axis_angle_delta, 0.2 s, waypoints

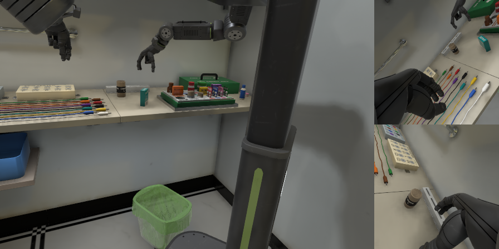R 535 -329 940, 0 7 -100, 100 -6 0, 68, tips 12 -1 105, 20 80 105, 5 79 105, -8 34 55, -18 33 50. L 539 97 1013, 0 0 -100, -64 77 0, 9, tips 13 -28 104, 20 -50 105, 5 -50 105, -8 -34 55, -18 -33 50. Base. Camera -168 627 1107, 41 -84 -35, -89 -46 7

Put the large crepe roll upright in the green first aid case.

right position: 5.3 3.8 0.4; rotation: -0.36 -0.03 0.93 5.4; gripper: 6.8; thumb: 0.0 -0.1 0.0; index: 0.0 0.0 0.0; middle: 0.0 0.0 0.0; ring: 0.0 0.0 0.0; little: 0.0 0.0 0.0
left position: 0.0 0.0 0.0; rotation: -0.95 0.23 -0.19 0.1; gripper: 1.0; thumb: 0.0 0.0 0.0; index: 0.0 0.0 0.0; middle: -0.1 -0.1 0.0; little: 0.0 0.0 0.0
